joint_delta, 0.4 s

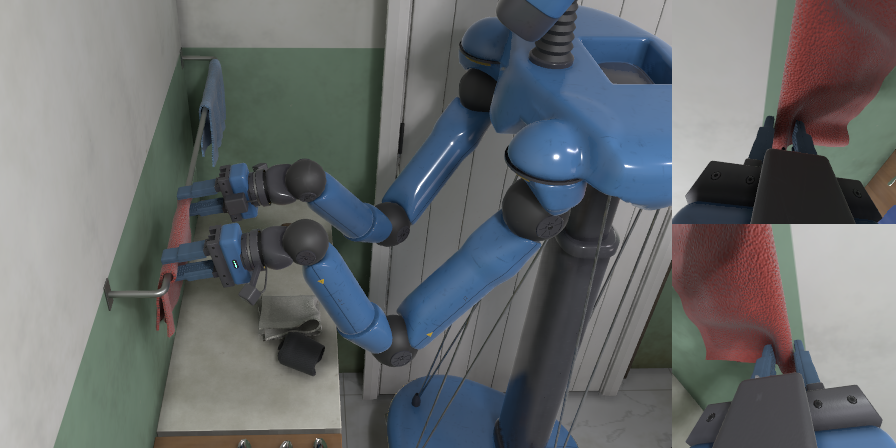R joints -40 45 95 -42 -71 -64, 694 114 1230, 98 -1 -21, 21 0 98, 29. L joints 11 34 120 11 -77 -95, 695 291 1230, 98 -1 -21, -21 0 -98, 28. Torso joints 621. Base. Camera 475 1187 2014, -4 -79 -62, -100 4 2

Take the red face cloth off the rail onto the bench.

R500502499501499499494 L500502498500499500494 B500500500
